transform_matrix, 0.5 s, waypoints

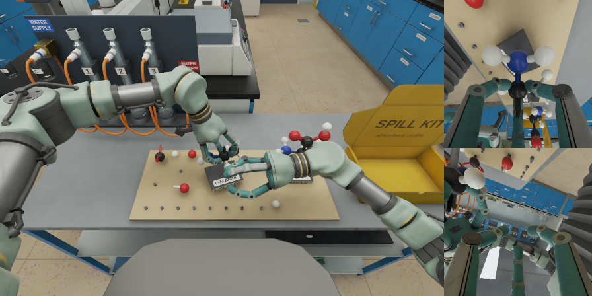R 394 -22 952, -9 98 -17, -98 -5 20, 38, tips 0 -27 147, 23 13 147, -23 14 147. L 510 -3 902, -7 -36 -93, 93 31 -19, 27, tips 0 21 145, 19 -10 145, -20 -11 145. Base. Head 0 48. Camera 107 -1 1386, 66 0 -75, 0 -100 0
right matrix: -0.187 -0.978 -0.090 0.394 -0.188 -0.054 0.981 -0.022 -0.964 0.201 -0.174 0.952; gripper: 0.038; thumb: 0.000 -0.027 0.147; index: 0.023 0.013 0.147; middle: -0.023 0.014 0.147
left matrix: -0.359 0.931 -0.065 0.510 0.878 0.313 -0.362 -0.003 -0.316 -0.187 -0.930 0.902; gripper: 0.027; thumb: 0.000 0.021 0.145; index: 0.019 -0.010 0.145; middle: -0.020 -0.011 0.145
base: 0.000 0.000 0.000
head: 0.001 0.839

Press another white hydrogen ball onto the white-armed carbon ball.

right matrix: 0.650 -0.695 -0.308 0.367 -0.198 -0.546 0.814 -0.033 -0.734 -0.467 -0.493 0.951; index: 0.023 0.014 0.147; middle: -0.023 0.013 0.147
left matrix: -0.024 0.983 -0.184 0.505 0.947 -0.036 -0.320 -0.013 -0.321 -0.182 -0.929 0.887; gripper: 0.012; thumb: 0.000 -0.009 0.126; index: -0.020 0.009 0.112; middle: 0.020 0.010 0.111
